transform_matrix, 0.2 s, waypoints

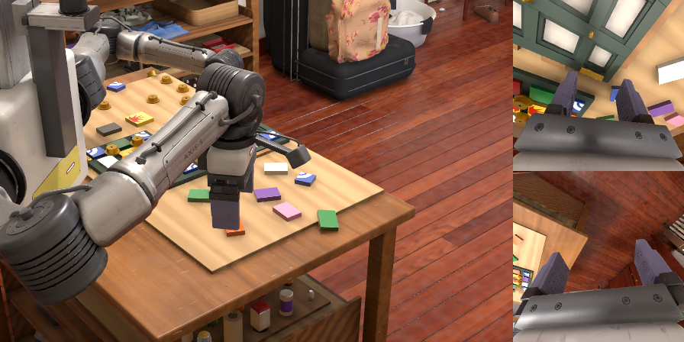R 460 -202 358, 0 0 -100, 0 -100 0, 94. L 278 546 82, 0 0 -100, 92 -39 -1, 56. Base. Camera 684 -1209 991, -16 86 -49, 98 18 -1
right matrix: 1.000 0.000 0.000 0.460 0.000 -1.000 -0.001 -0.202 0.000 0.001 -1.000 0.358; gripper: 0.094
left matrix: 0.394 0.919 -0.005 0.278 0.919 -0.394 0.004 0.546 0.002 -0.006 -1.000 0.082; gripper: 0.056
base: 0.000 0.000 0.000

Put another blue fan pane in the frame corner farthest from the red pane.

right matrix: 1.000 0.000 0.000 0.460 0.000 -1.000 0.000 -0.203 0.000 0.000 -1.000 0.359
left matrix: 0.292 0.957 -0.001 0.299 0.957 -0.292 -0.001 0.490 -0.002 -0.001 -1.000 0.080
